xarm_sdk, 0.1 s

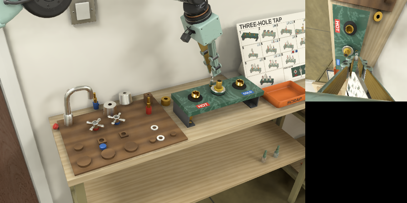R 1237 263 153, 39 2 -92, -4 100 0, 17. Camera 588 -576 720, 35 74 -57, 91 -42 1
arm.set_servo_cartesian([1237.2, 262.6, 152.8, 179.8, 23.1, -177.9])
arm.set_gripper_position(80)

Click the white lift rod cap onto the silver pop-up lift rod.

arm.set_servo_cartesian([1236.2, 262.5, 151.8, 179.8, 22.9, -177.9])
arm.set_gripper_position(39)
